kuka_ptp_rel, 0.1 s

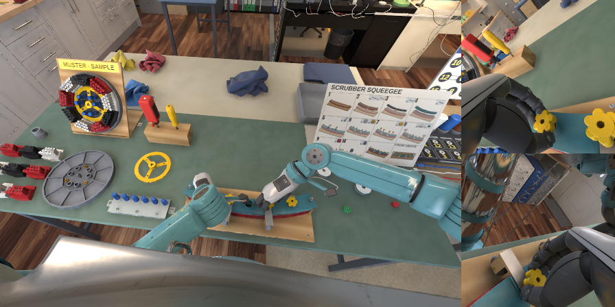R joints 54 34 -85 90 97 -60 -77, 330 -86 91, -2 3 -100, -50 86 3, 20, tips 16 31 123, 24 64 124, 6 67 125. L joints 1 11 -46 114 -32 -96 73, 336 120 90, 3 2 -100, -84 -54 -4, 19, tips 16 -31 123, 24 -68 125, 6 -62 124. Torso joints 475. Base. Camera 97 10 681, 57 8 -82, 14 -99 0

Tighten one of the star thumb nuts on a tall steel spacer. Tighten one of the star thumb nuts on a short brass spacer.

R: PTP_REL {A1 -1.45, A2 2.69, A3 -0.47, A4 4.75, A5 -8.59, A6 6.49, A7 15.11}
R: GRIP(4.7)
R: SET_thumb({thumb_x 0.0, thumb_y 1.7, thumb_z -0.8})
L: PTP_REL {A1 1.33, A2 5.85, A3 -1.23, A4 2.05, A5 6.64, A6 6.26, A7 -5.28}
L: GRIP(3.9)
L: SET_thumb({thumb_x 0.2, thumb_y -1.8, thumb_z -0.9})
